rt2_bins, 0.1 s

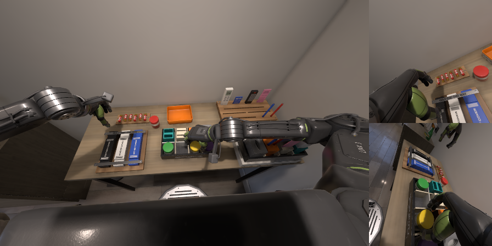R 330 -68 88, 2 0 -100, 51 86 1, 56, tips 16 10 125, 24 81 126, 7 82 126, -10 42 58, -22 40 52. L 427 305 202, 1 0 -100, -96 -26 -1, 63, tips 15 -8 124, 24 -86 126, 7 -86 125, -10 -40 66, -22 -39 60. Base. Head -3 56. Camera 93 -3 620, 56 -3 -83, -6 -100 0

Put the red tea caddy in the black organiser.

0 128 128 134 128 128 128 107 128 128 128 128 128 128 128 128 128 128 127 132 128 127 128 128 128 128 128 128 128 87 128 128 128 128 128 128 128 128 128 128 128 128 128 128 128 128 128 128 128 128
